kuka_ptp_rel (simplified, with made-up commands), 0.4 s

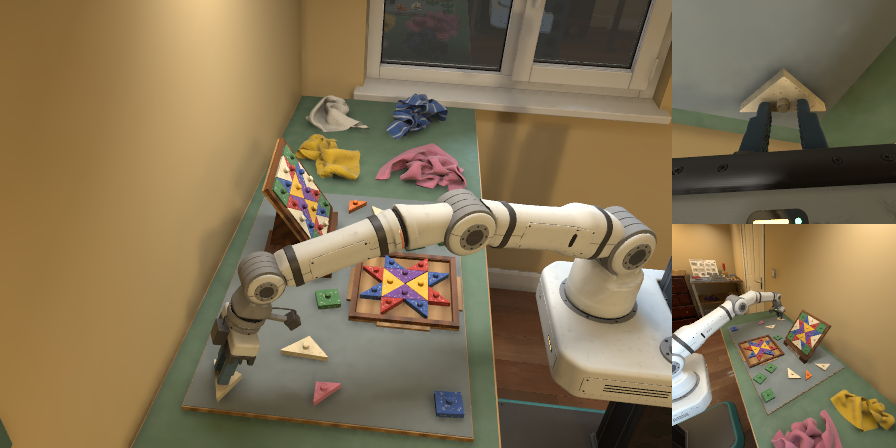R joints -26 66 35 -1 56 1, 815 359 40, 34 15 -93, -42 91 -1, 26. Torso joints 451. Base. Camera 522 1093 925, 10 -81 -58, -99 -13 2

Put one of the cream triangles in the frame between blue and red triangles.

PTP_REL {A1 0.00, A2 0.16, A3 -0.22, A4 0.01, A5 0.10, A6 -0.01}
GRIP(7.7)
